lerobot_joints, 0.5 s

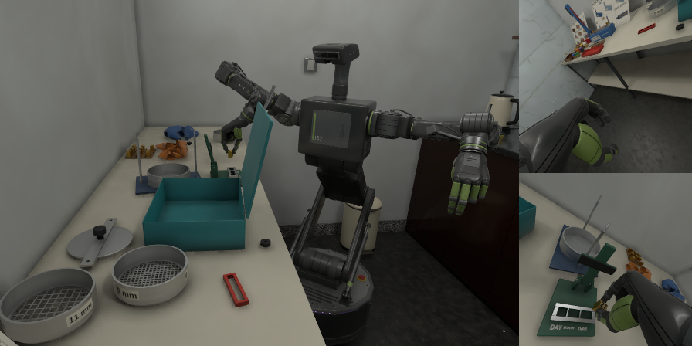R joints -41 133 51 126 89 -101 135, 392 -293 107, 1 -2 -100, 33 -94 2, 3, tips 17 35 124, 17 60 126, 6 45 62, -10 43 56, -22 41 51. L joints 100 79 -84 92 83 -70 16, 501 476 113, 0 0 -100, -100 -5 0, 40, tips 15 -19 125, 24 -74 126, 6 -74 125, -10 -40 66, -21 -39 60. Torso joints 304. Base. Camera 1446 423 477, -82 -46 -34, -49 87 3
{"right_j1.pos": -40.6, "right_j2.pos": 132.6, "right_j3.pos": 50.8, "right_j4.pos": 125.9, "right_j5.pos": 89.3, "right_j6.pos": -100.7, "right_j7.pos": 135.3, "right_grip.pos": 3, "right_thumb_x.pos": 16.9, "right_thumb_y.pos": 34.6, "right_thumb_z.pos": 124.0, "right_index_x.pos": 16.7, "right_index_y.pos": 60.0, "right_index_z.pos": 125.6, "right_middle_x.pos": 6.4, "right_middle_y.pos": 44.9, "right_middle_z.pos": 62.4, "right_ring_x.pos": -10.0, "right_ring_y.pos": 42.9, "right_ring_z.pos": 55.7, "right_little_x.pos": -21.7, "right_little_y.pos": 41.3, "right_little_z.pos": 50.9, "left_j1.pos": 100.1, "left_j2.pos": 79.4, "left_j3.pos": -83.9, "left_j4.pos": 91.6, "left_j5.pos": 82.6, "left_j6.pos": -70.2, "left_j7.pos": 15.6, "left_grip.pos": 42, "left_thumb_x.pos": 15.1, "left_thumb_y.pos": -19.3, "left_thumb_z.pos": 124.6, "left_index_x.pos": 23.7, "left_index_y.pos": -74.5, "left_index_z.pos": 125.7, "left_middle_x.pos": 6.0, "left_middle_y.pos": -74.3, "left_middle_z.pos": 125.3, "left_ring_x.pos": -9.9, "left_ring_y.pos": -40.3, "left_ring_z.pos": 66.4, "left_little_x.pos": -21.3, "left_little_y.pos": -39.4, "left_little_z.pos": 59.8, "t1.pos": 303.5, "forward.pos": 0.0, "left.pos": 0.0, "turn_left.pos": 0.0}

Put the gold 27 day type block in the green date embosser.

{"right_j1.pos": -47.9, "right_j2.pos": 136.8, "right_j3.pos": 52.3, "right_j4.pos": 122.6, "right_j5.pos": 78.9, "right_j6.pos": -88.8, "right_j7.pos": 122.0, "right_grip.pos": 0, "right_thumb_x.pos": 19.4, "right_thumb_y.pos": 51.7, "right_thumb_z.pos": 118.0, "right_index_x.pos": 18.9, "right_index_y.pos": 42.9, "right_index_z.pos": 118.7, "right_middle_x.pos": 6.4, "right_middle_y.pos": 45.0, "right_middle_z.pos": 62.3, "right_ring_x.pos": -10.1, "right_ring_y.pos": 43.2, "right_ring_z.pos": 55.5, "right_little_x.pos": -21.3, "right_little_y.pos": 41.3, "right_little_z.pos": 51.0, "left_j1.pos": 100.1, "left_j2.pos": 79.5, "left_j3.pos": -83.9, "left_j4.pos": 91.7, "left_j5.pos": 82.7, "left_j6.pos": -70.1, "left_j7.pos": 15.6, "left_grip.pos": 42, "left_thumb_x.pos": 15.2, "left_thumb_y.pos": -19.1, "left_thumb_z.pos": 124.6, "left_index_x.pos": 23.7, "left_index_y.pos": -74.5, "left_index_z.pos": 126.0, "left_middle_x.pos": 6.0, "left_middle_y.pos": -74.5, "left_middle_z.pos": 125.4, "left_ring_x.pos": -9.9, "left_ring_y.pos": -40.3, "left_ring_z.pos": 66.4, "left_little_x.pos": -20.7, "left_little_y.pos": -38.8, "left_little_z.pos": 59.2, "t1.pos": 303.8, "forward.pos": -0.1, "left.pos": 0.1, "turn_left.pos": 0.0}
